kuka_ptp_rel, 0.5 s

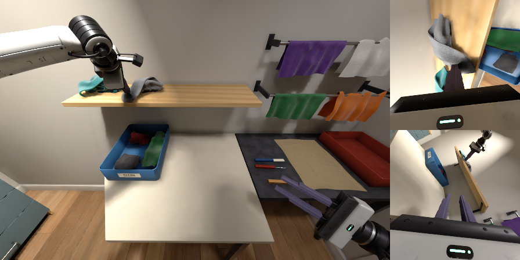R joints -32 24 32 115 123 -63 36, 378 -279 185, 68 74 0, 36 -34 87, 29. L joints 113 39 -99 82 -113 76 -27, 689 285 378, 68 21 -70, -67 -20 -71, 0. Torso joints 394. Base. Head 0 38. Camera 157 0 576, 79 0 -61, 0 -100 0

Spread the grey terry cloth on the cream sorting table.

L: PTP_REL {A1 -0.78, A2 0.39, A3 -0.49, A4 1.40, A5 -1.47, A6 -0.50, A7 2.08}
L: GRIP(0.1)
